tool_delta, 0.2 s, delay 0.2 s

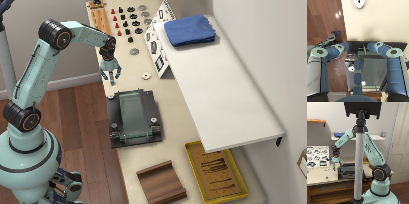R -264 1363 1445, 0 100 0, 95 0 -32, 46, tips 0 -31 146, 27 16 146, -27 15 146. Base. Camera 1491, -2 73 68, 100 3 0

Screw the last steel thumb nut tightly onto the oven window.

R583462514500501444501t500500500i501500500m500500500 B500500500
